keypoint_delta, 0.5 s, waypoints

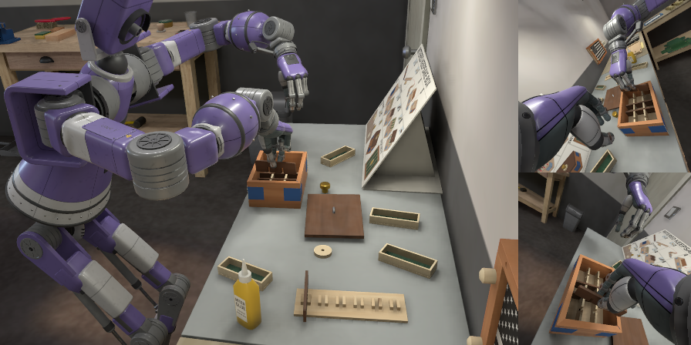R 5 539 1091, 2 100 4, 47 -5 88, 0, tips 15 41 125, 24 55 126, 7 56 126, -10 43 56. L 63 464 1283, 5 99 -16, -30 17 94, 22, tips 15 -29 124, 24 -65 125, 6 -66 125, -10 -40 66. Base. Camera 1507, -3 46 89, 100 6 0

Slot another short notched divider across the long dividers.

R509513495483499509483500509t501517493i498491496m499491495r500500500 L500500500499501504502500496t500500500i500499500m500500501r500499499 B500500500
